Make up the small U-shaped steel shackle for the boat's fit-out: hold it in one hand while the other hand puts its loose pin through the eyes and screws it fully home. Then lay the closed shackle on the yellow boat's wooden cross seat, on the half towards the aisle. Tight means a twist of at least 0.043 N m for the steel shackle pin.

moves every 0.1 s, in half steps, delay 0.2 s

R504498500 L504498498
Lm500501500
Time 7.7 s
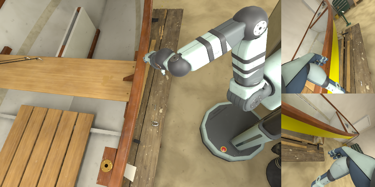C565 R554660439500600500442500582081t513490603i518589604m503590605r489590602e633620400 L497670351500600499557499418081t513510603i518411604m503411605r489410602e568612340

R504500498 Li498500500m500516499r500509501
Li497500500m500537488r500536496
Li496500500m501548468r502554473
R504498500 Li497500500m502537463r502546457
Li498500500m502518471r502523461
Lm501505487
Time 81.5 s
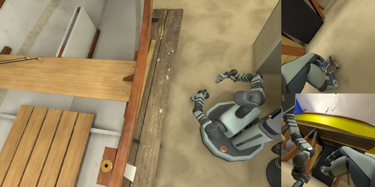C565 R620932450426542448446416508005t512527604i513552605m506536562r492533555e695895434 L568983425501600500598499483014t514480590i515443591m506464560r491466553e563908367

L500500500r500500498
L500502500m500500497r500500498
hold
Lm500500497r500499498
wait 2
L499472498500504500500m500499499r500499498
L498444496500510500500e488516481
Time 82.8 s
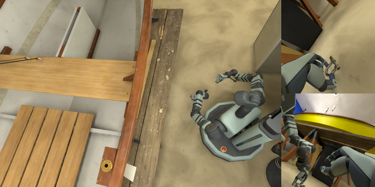C565 R620932450426542448446416508005t512527604i513552605m506536562r492533555e695895434 L566972424501600501593499464014t514480591i515444592m506463553r491464547e556912360

L484476483502556499500e394430474
L486480482503556496500
L486482482504556495500
L486482487506554495500e426428453
L487484489510554493500e443444447
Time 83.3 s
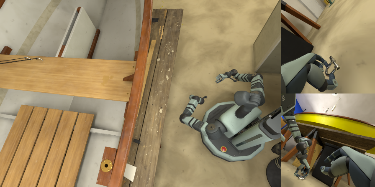C565 R620932450426542448446416508005t512527604i513552605m506536562r492533555e695895434 L562965419503600503562501421014t514480591i515444592m506463553r491464547e530900350

L488484490512556494500e454456447
R496500497 L486484491512556494500e467470450
R476504485504498503500 L487484493511554494500
R452510469506496503500e483494511 L487486493513554495500
R434516456507496505500 L490486494515554494500
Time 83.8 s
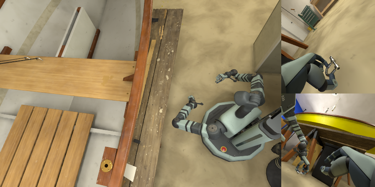C565 R620932450426542448446416508005t512527604i513552605m506536562r492533555e695895434 L559961416510599508514507401014t514479591i515444592m506463553r491464547e515885336

R424520450510496506500 L495486494518554495500
R419520450511494508500 L496488497520552496500
R418520448511494508500 L497488499522550495500
R418522448512494505500 L501490497520550496500
R418520448512494505500 L501488497520550496500
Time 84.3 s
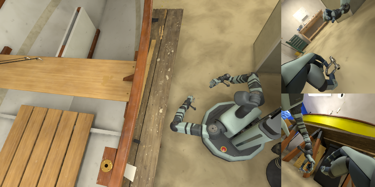C565 R602936438426542447451413499005t512527604i513552605m506536562r492533555e685895438 L557958415519597516465522409014t514480591i515444592m506463553r491464547e511881329

R419520450511496508500 L499488498520546494500
R424520450511496508500 L499490498516540496500
R432516457510496506500 L502494499512532498500e508508519
R444514466507496505500 L500494500510522497500
R459510474506496503500 L499496498505512497500
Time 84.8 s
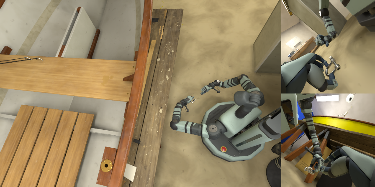C565 R580942424426542448457410488005t512527604i513552605m506536562r492533555e667901436 L557955414531592523432539438014t514480591i515444592m506463553r491464547e512879333

R469506480
R483504489
hold
hold
hold
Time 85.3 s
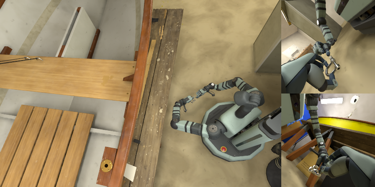C565 R569945417426542448460410483005t512527604i513552605m506536562r492533555e658905433 L557954414535591524426542448014t514480591i515444592m506463553r491464547e513880334

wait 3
R502498504
hold
R503500501
hold
hold
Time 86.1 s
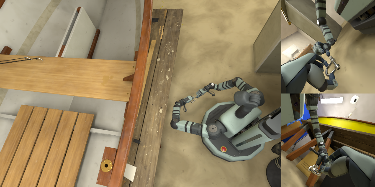C565 R570945418426542448460410483005t512527604i513552605m506536562r492533555e658905433 L557954414535591524426542448014t514480591i515444592m506463553r491464547e513880334

R492504489509498504500
R483510480515496508500
R479512477513496507500
R481512481506498503500
R487506489
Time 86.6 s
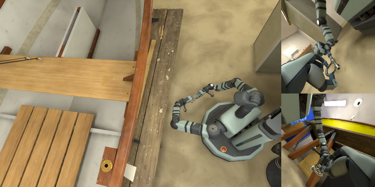C565 R567947415426543449464410476005t512527604i513552605m506536562r492533555e655906432 L557954414535591524426542448014t514480591i515444592m506463553r491464547e513880334

hold
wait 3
Rt500503500i500496500
R503500501499502498500t500504500i500495500
R503500501489508492500t500504500i500495500
R500498500476514483500t500504500i501494500
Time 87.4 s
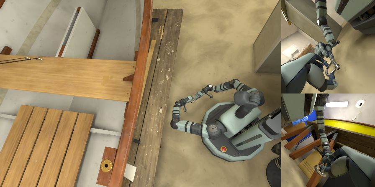C565 R565948413425544450465410475004t512527604i513552605m506536562r492533555e653907430 L557954414535591524426542448014t514480591i515444592m506463553r491464547e513880334

R500498500452528469500t500504500i501495500e542486519
R498500501432540457500t500504500i501495499
R501500502424544450500t500502499
R501500502423544448500t501506497i501493497m500500498r500500499
R500500500424546450500t502511496i501489496m500500497r500500497
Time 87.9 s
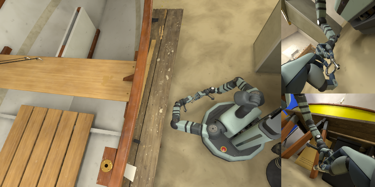C565 R565949413425544450443419514000t512531605i514545606m506536562r492533555e661904434 L557954414535591524426542448014t514480591i515444592m506463553r491464547e513880334

R500500500424546450500t503512496i502489496e535482511
R502500499423546448500i502490496m500500497
R502500499424544450500m500500497r500500498
R502500499428542452500r500500498e500468518
R502500499433540454500m500500497r500500498
